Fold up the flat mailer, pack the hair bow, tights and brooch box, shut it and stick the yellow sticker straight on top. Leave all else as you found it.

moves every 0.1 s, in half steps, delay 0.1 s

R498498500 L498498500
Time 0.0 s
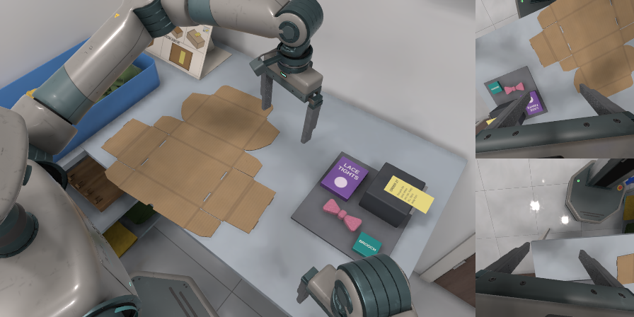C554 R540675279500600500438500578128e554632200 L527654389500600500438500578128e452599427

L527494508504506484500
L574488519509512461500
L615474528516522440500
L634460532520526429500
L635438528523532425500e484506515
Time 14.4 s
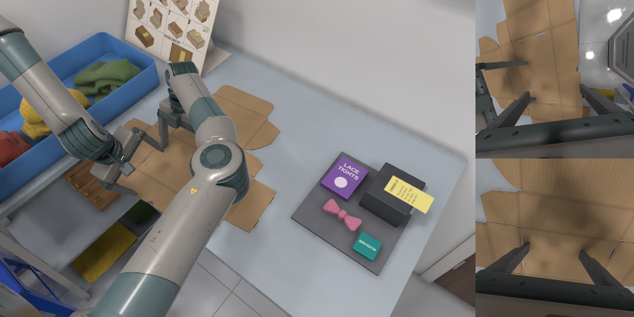C554 R454706404487597479584500446128e491632338 L434692380521592533451540423128e365580398

R498514491 L491550484503500497500
L499528496
L509504513503500500500
L517494525504500499500
L517488525507500496500
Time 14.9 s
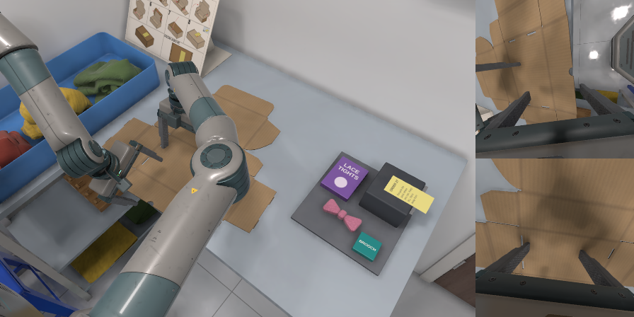C554 R454706404487597479584500446128e491631338 L433699378523590536451543424128e370585400

L512484516508500493500
L506472510510500494500
L512462516512500492500e494478490
L519452528e485468486
L525450539e478468487
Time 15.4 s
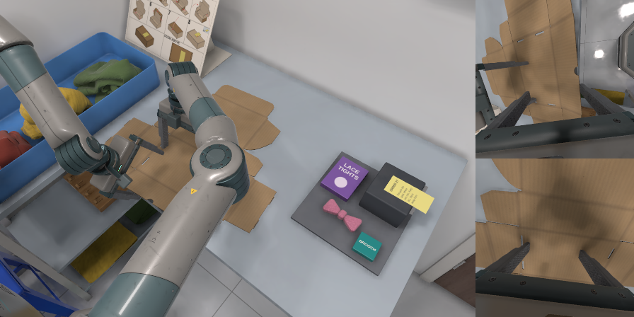C554 R454706404487597480584500446128e491631338 L435694381526588540452548426128e369583399

L523462536
hold
L508492512
hold
hold
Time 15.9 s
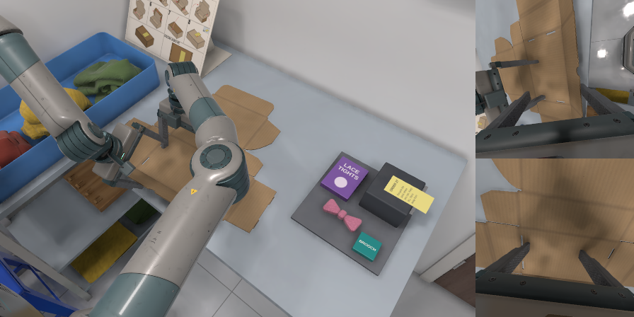C554 R454706404487597479584500446128e491632338 L438689385526587541453549427128e366579397

hold
L503498503503500497460
L503498503503500497460
L503498503503500497460
L503498503503500500461
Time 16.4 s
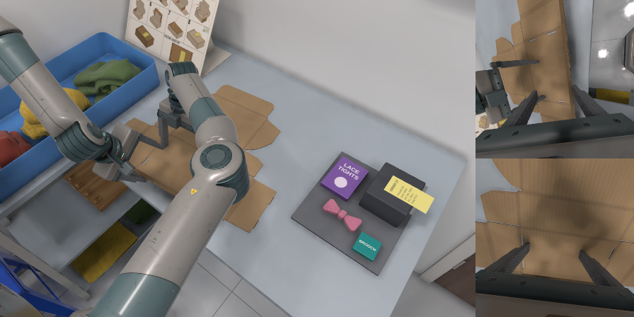C554 R454706404487597479584500446128e491632338 L438689386527587541453549427079e366579397

hold
hold
L501496502502500499500
hold
L503498503
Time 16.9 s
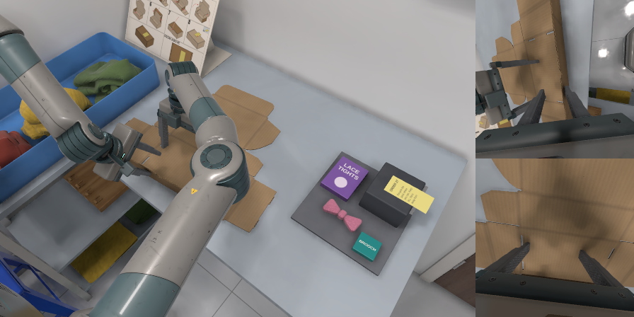C554 R454706404487597479584500446128e491632338 L438689386527587542453550427051e366579397

L505500506498500501500
L512504514495500504500
L519506526
L528508539
L532518546e508524512
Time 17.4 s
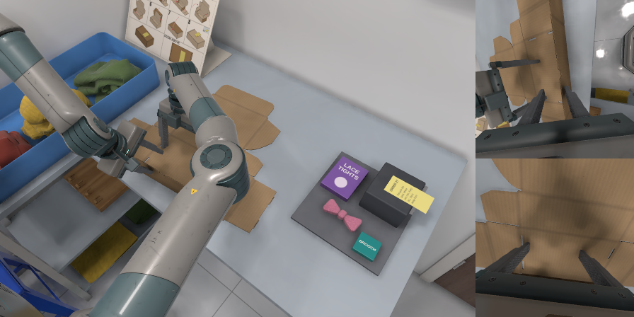C554 R454706404487597479584500446128e491632338 L440689388525588540452547426051e366579398

L530526548
L528534542e507548523
L522538534e500564531
L517538525e502562530
L513538521
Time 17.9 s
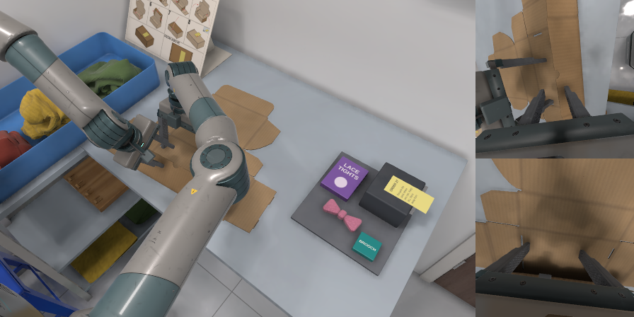C554 R454706404487597480584500446128e491632338 L445695397525589539452546426051e366586401

L513542518
L512544516
L510542515
hold
L508536512
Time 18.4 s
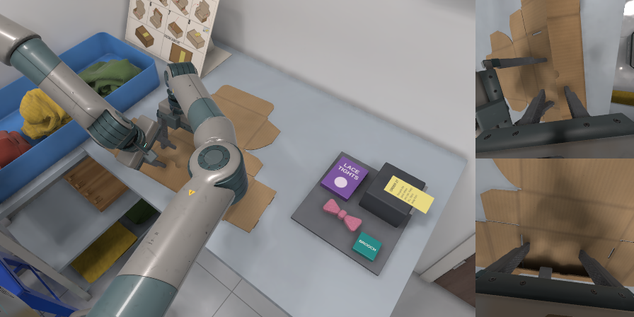C554 R454706404487597480584500446128e491632338 L446697398525589539452546425049e366591404

hold
hold
hold
hold
hold
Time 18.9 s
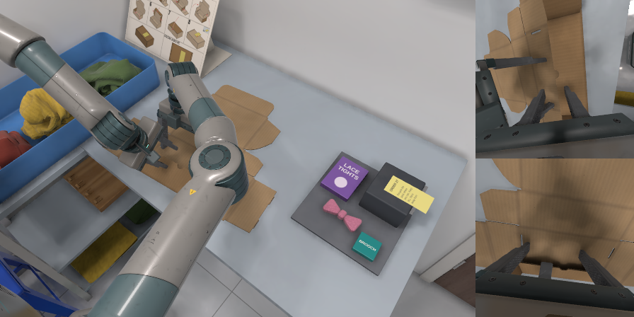C554 R454706404487597479584500446128e490632338 L447699399524589539452546425050e367592404

hold
hold
L499498498
L495478491502500499500
L487464479496500501500
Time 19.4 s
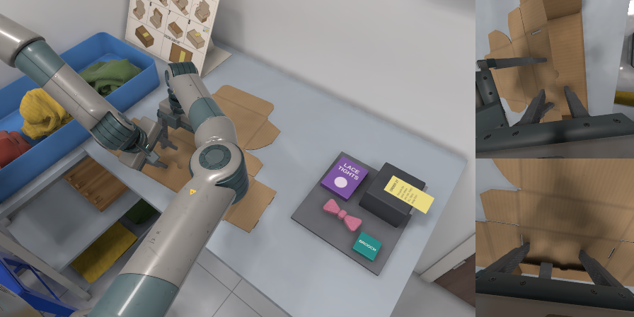C554 R454706404487597479584500446128e491632338 L447698398525589539452546425050e367592404

L480456467488500508500e481462487
L473462457478500514500e480464489
L470474452470500520500e483474493
L471490451463500524500e489496502
L472504453460500524500
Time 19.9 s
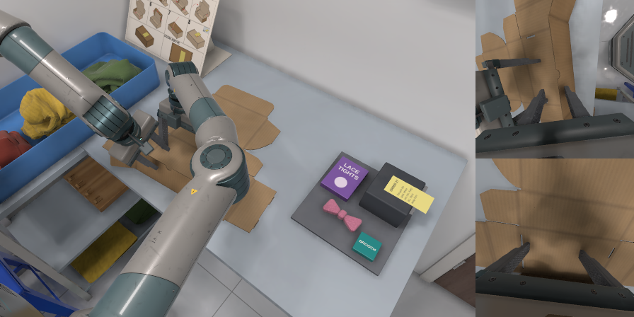C554 R454706404486597479584500446128e491632338 L442691391517595527448532420050e363585402

L474526454458500525500
L478544459461500523500
L484538472473500518500
L491522484
hold
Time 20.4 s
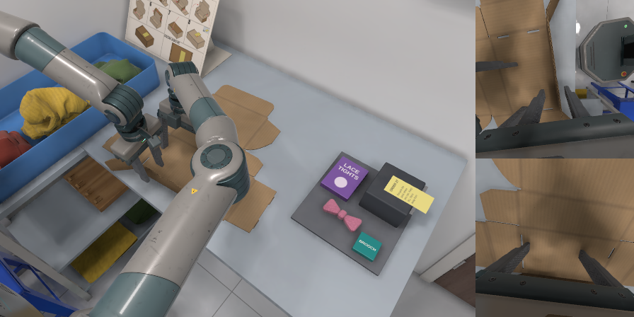C554 R454706404486597479584500446128e491632338 L437697383501600501446501416050e363592405

hold
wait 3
L500502500
hold
hold
hold
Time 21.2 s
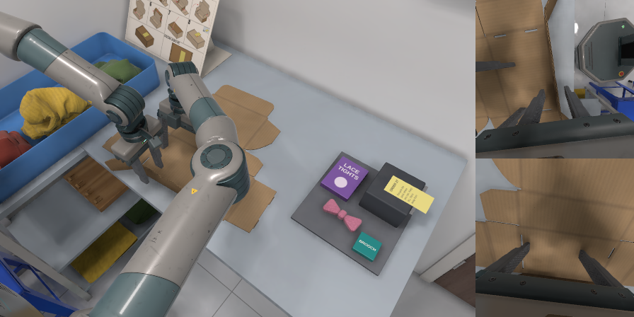C554 R454706404486597479584500446128e491632338 L437698383500600501446501416050e364593405

R499484496 L500500500500500500460
R505454496500500500500 L500500500500500500460
R523420490507498505500 L500498497500500500460
R551398483516498510500 L499496496500500500488
R585404469527494516500
R608420463535492522500 L503498495
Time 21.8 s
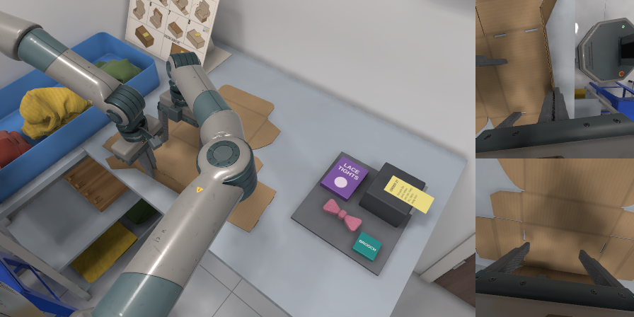C554 R457696403485597482585503447128e496626334 L436698383500600500446500416003e363593405

R622432458539490524500 L509498492
R625436455541490526500 L517496486
R625436455541490526500 L520496480
R624436454542488527500 L520494480
R624438454542488527500 L514486485498500501500
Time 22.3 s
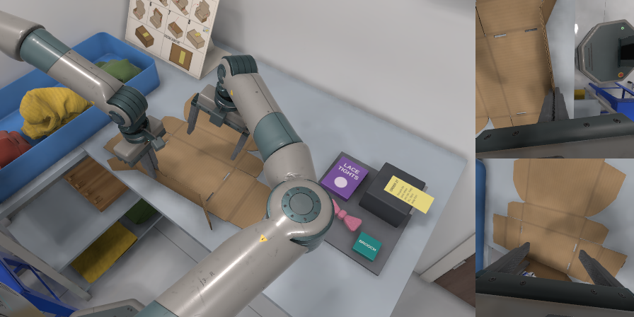C554 R482680395469595508585531458128e525623307 L439698381500600500446500416003e366593405

R620446455543488526500 L508470493496500501500
R598480461542488527500 L503444500490500506500e496486495
R569520467541486526500 L500418503484500509500e492480494
R533558480535484522500 L502398506479500513500
R508572488528486518500 L502390506478500514500
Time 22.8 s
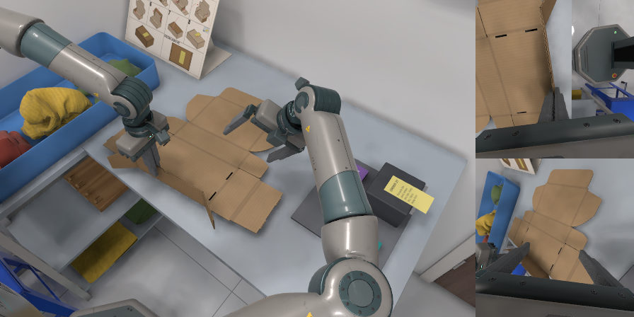C554 R505673386449580532579558480128e540633281 L441690380497600496446495416003e366591403

R496556495518492511500 L502390506476500515500
L502394506476500515500
R496506498 L501406504478500514500
R491500502501500502500 L500420503482500510500e522490489
R472508514505500509500 L498448501490502506500
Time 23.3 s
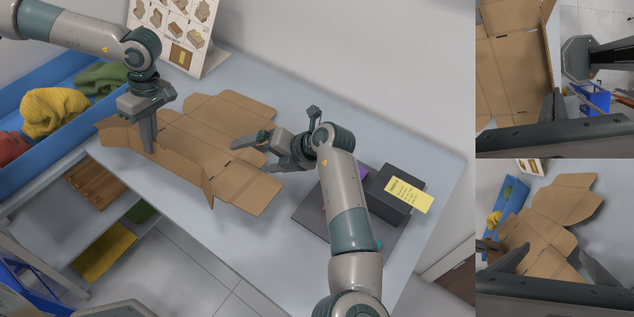C554 R507683385441571539574566493128e541644274 L442667382486597479448475418003e367587402

R451518529510500518500
R430524542515500524500 L497494500498500501500
R421524549515500524500e479556528
R417518551515500521500e479548534
R421514547512500516500
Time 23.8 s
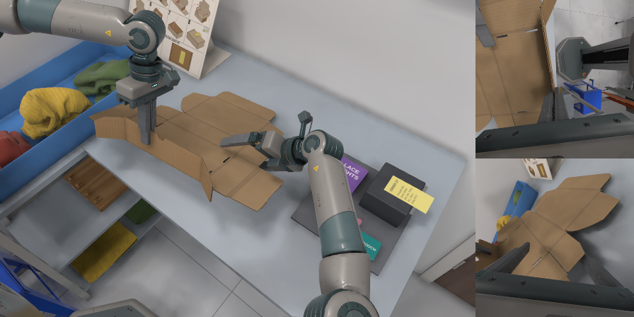C554 R497686391433560543566575498128e539652277 L442661382483595474448469420003e369586401

R432510540509500513500
R444506533506500510500
R463504521505500506500
hold
hold
